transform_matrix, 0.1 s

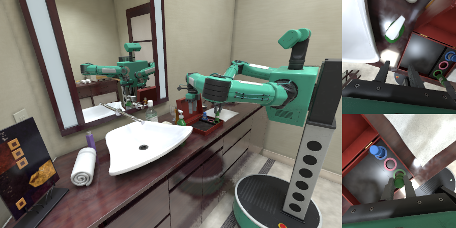R 459 122 107, 21 -14 -97, -56 -83 0, 23. L 526 352 175, -1 0 -100, 10 -99 0, 46. Base. Camera -49 1235 569, 61 -70 -37, -77 -64 -4
right matrix: 0.804 -0.555 0.214 0.459 -0.537 -0.832 -0.141 0.122 0.256 -0.001 -0.967 0.107; gripper: 0.023
left matrix: 0.995 0.101 -0.010 0.526 0.101 -0.995 0.000 0.352 -0.010 -0.001 -1.000 0.175; gripper: 0.046
base: 0.000 0.000 0.000

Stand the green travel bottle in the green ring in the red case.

right matrix: 0.804 -0.555 0.213 0.461 -0.537 -0.832 -0.141 0.122 0.256 -0.001 -0.967 0.090; gripper: 0.000
left matrix: 0.995 0.102 -0.010 0.526 0.102 -0.995 0.000 0.352 -0.010 -0.001 -1.000 0.174
